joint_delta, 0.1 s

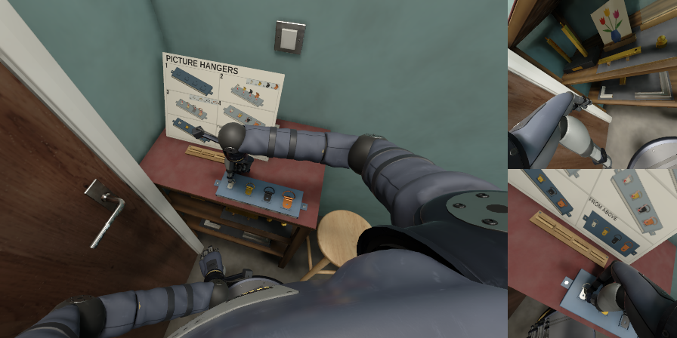R joints 47 29 -70 98 42 -90 103, 479 -88 914, -29 34 -89, 69 -57 -44, 0, tips 15 42 125, 17 53 126, 6 44 69, -10 41 61, -21 40 55. L joints 27 14 -114 72 -16 -64 121, 291 45 641, 0 0 -100, -100 0 0, 96, tips 15 12 123, 21 -106 124, 4 -106 125, -13 -107 122, -28 -104 102. Torso joints 838. Base. Head -21 57. Camera 115 -26 1535, 50 -20 -84, -37 -93 0

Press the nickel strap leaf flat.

R493501497504489508506500t500504499i501495498m500500500r499501499l500500500 B500500500 E500500
